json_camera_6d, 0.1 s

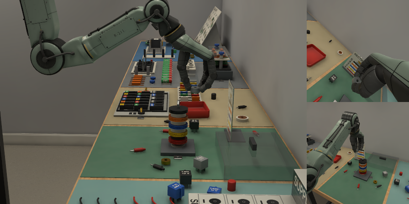R 127 -51 1351, -1 96 28, 99 -3 13, 20, tips 20 36 148, 27 74 150, 5 75 150, -16 70 146. Camera 515, 0 -96 -29
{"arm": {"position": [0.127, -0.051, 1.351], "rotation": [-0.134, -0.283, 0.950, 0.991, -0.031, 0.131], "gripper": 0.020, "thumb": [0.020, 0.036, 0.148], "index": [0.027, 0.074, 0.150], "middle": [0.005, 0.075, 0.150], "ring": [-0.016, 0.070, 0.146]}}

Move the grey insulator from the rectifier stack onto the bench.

{"arm": {"position": [0.138, -0.010, 1.378], "rotation": [-0.091, -0.283, 0.955, 0.996, -0.027, 0.087], "gripper": 0.005, "thumb": [0.021, 0.051, 0.144], "index": [0.026, 0.064, 0.146], "middle": [0.006, 0.068, 0.148], "ring": [-0.016, 0.070, 0.146]}}
